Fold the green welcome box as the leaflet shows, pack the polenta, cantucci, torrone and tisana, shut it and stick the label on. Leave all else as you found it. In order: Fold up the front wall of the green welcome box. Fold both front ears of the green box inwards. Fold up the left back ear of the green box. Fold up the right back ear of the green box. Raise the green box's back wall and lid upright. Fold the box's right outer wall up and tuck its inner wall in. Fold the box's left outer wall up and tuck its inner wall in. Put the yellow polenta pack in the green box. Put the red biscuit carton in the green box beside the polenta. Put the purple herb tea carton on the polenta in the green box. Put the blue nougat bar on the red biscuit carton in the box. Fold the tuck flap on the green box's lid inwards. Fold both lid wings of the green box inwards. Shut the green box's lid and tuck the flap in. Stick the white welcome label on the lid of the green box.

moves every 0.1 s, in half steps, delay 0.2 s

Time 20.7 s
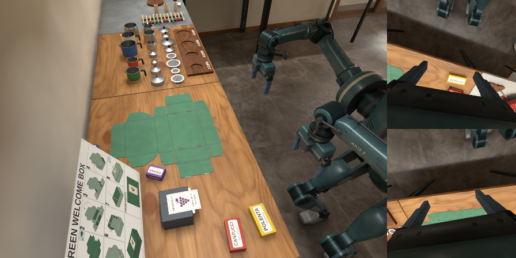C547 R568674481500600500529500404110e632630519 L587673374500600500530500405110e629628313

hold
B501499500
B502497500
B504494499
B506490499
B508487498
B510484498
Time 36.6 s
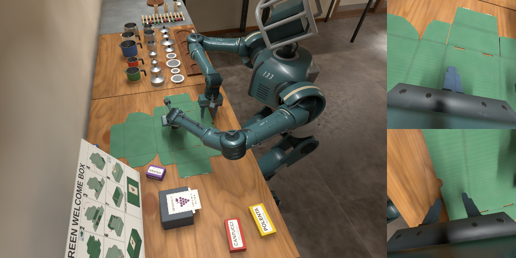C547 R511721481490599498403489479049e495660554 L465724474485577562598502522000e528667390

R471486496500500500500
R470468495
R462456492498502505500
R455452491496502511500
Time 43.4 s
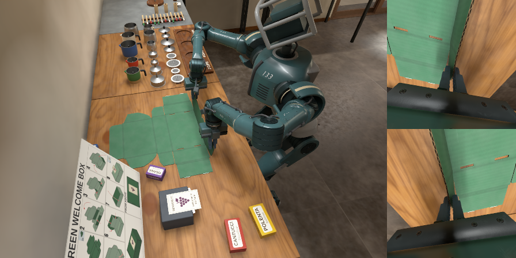C547 R494715512493599511403496478003e505656580 L513716426498599487597505523004e548634372

hold
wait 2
R502508499501494497500 L501508502501506497500
R496508496501474497500 L494508501499526498500
R489506492501452497500 L487508502499548498500
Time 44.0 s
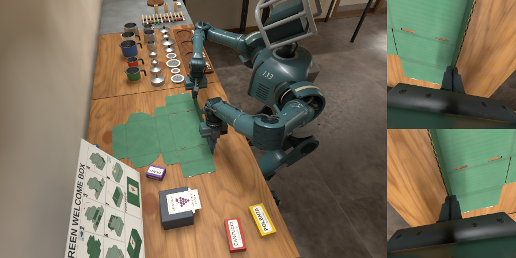C547 R494715512493599511403496478002e505656580 L513716426498599487597505523002e548634372

R487506488503436496500 L485508505498562496500e494502505
R488506486503430496500 L484508508498568496500e493500508
R490508480504430498500 L484508513498570496500
R493508477502430499500 L483508515496572497500
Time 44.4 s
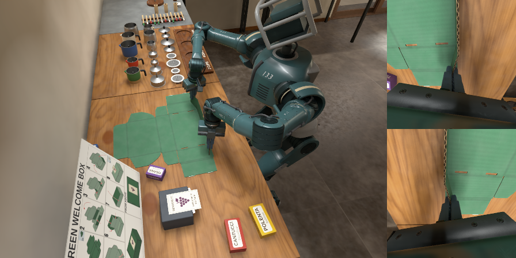C547 R491715511489599510417497445002e505656579 L510715426494599487599505488002e548634372

R496508475504428498500 L486508521496572497500
R498508474504428498500 L487508522497570499500
R502508472504430498500e494496487 L488508526497570499500e487502511
R505508470504430498500 L492508529497570499500e487500513
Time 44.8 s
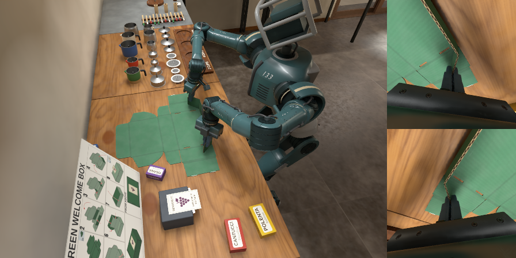C547 R489715506485599505455498411002e504656578 L506715429489599489580503440002e546635373

R510508470502430499500 L496508531497570499500e487502511
R513508471502432499500 L498508532497570499500
R517508471504430500500 L503508532496570500500
R521508471504430500500 L507508532496568500500
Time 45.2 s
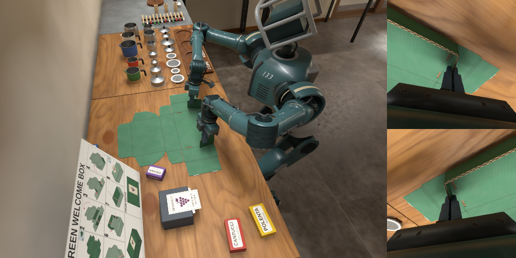C547 R490715500485599498505499400002e503655576 L504715435485599495540501408002e544635375

R525508474504430500500 L511508535497570499500
R526508476504430498500 L513508534497570499500e489502510
R527508478503430501500 L516510532498570501500e491502509
R528508479503432501500 L517508530498570501500e491506509
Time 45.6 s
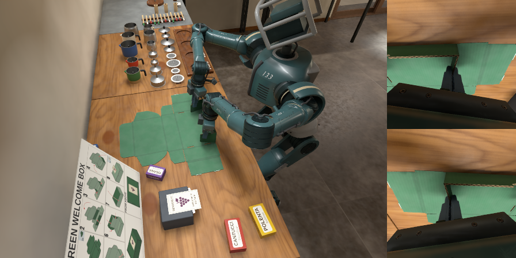C547 R493715495486599493548501412002e502656573 L505715441484599500496499400002e542637377

R530508483504430500500 L521510528497570499500e492506506
R529508486504432500500 L520510526497568499500
R529508490504438498500 L521510521497560499500
R522508496504452498500 L519510515497546499500
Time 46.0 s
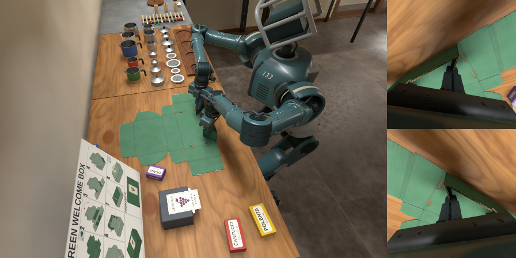C547 R500715490490599488588503453002e501656571 L508715449486599507442497418002e541637378

R505508502504492498500 L505510502499508498500
R489508505502530499500 L493508490501470497500
R480508510501550497500 L487508482502450499500
R479508515499558498500e502496504 L487508479502442499500e503494501
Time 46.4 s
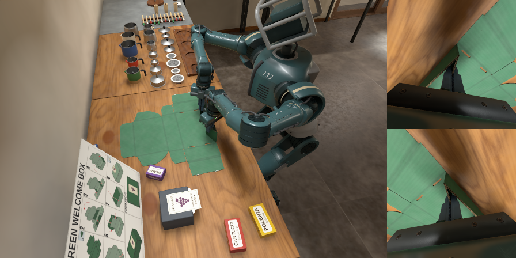C547 R502715489493599487595503470002e500656570 L510715451487599508428497431002e540638379

R479508517499560498500 L488508477502438499500
R481508521499560498500 L492508475502440499500
R484508521499562498500 L496508473502440499500
R485508523500560500500 L497508472500440500500
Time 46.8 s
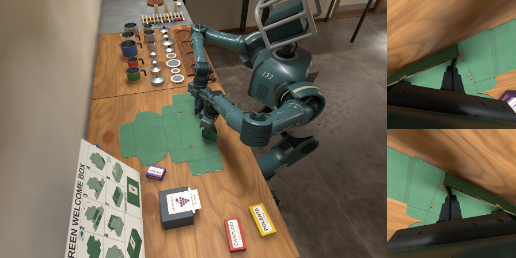C547 R497715491489599489575501434002e501656571 L507715446485599504462498407002e541637378

R489508523500552500500 L501508475501446502500
R492508520500544500500 L502508481503456501500e505496497
R497508513500526500500 L504508489500474500500
hold
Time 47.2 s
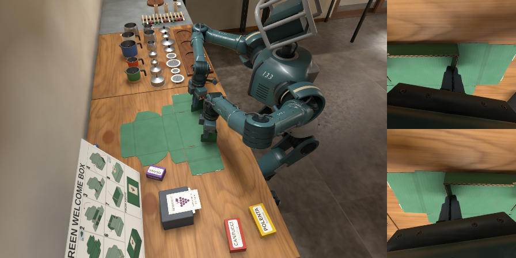C547 R494715496485599494543501410002e502656573 L506715441484599499502499400002e542637376

hold
R503506501502500499540 L502508499500500500540
R503502501502500499540 L502502499500500500540
R501482502500500500540 L502484499500498500540
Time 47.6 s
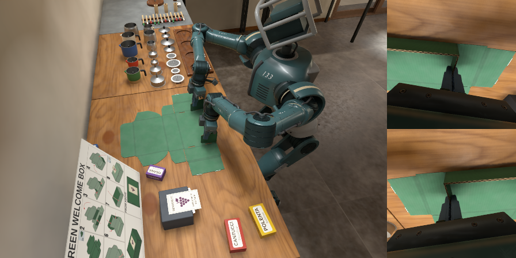C547 R494715496485599495536500407002e502656574 L506715440484599498509500400002e543636376

R496458502500502500537 L499458498500498500538
R480444505499504498500 L487444488501498497500
R460442509499504494500 L468442476503496496500
R436468514499506489500e504486504 L446468460505492493500
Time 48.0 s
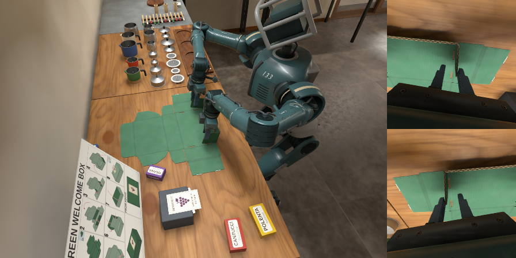C547 R493709497486599495536500407035e502654574 L506710439484599498510500400034e544634376

R415498518498510487500 L430496445506490490500
R403514521498512487500 L422512438507490487500e493524495
R406518522500510487500 L423514440508490489500e486522503
R411528522500510487500 L428524445506490490500e478526509
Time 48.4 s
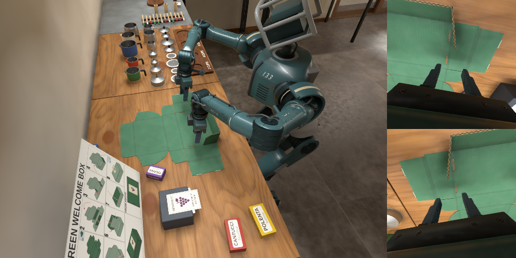C547 R478704500493600494530496405050e503652575 L493704430491600502516503401050e547635373

R422540519499508489500 L437540451505492493500
R452556511 L460556469504494496500
R484562504500502500500 L485562487
R498542501 L497540499
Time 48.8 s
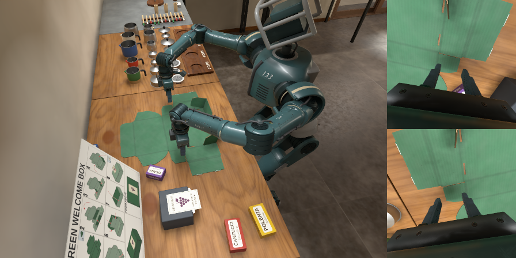C547 R460710504502600493523493403050e500655570 L479711418498600507522507403050e543641374

R500516500 L500514500
hold
hold
R500520500 L500520500
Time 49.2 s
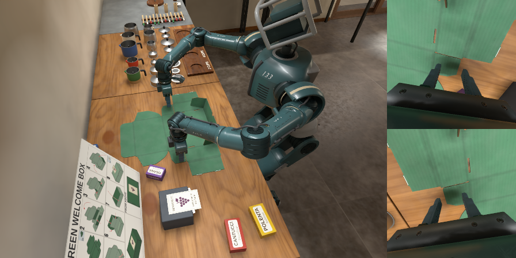C547 R459718504502600493523493403050e500659570 L478718417498600507523507403050e541646374

R499538498 L498538501
R498540496 L499540503
R500526496 L498526505e494506505
R503512492 L498514510e493498508
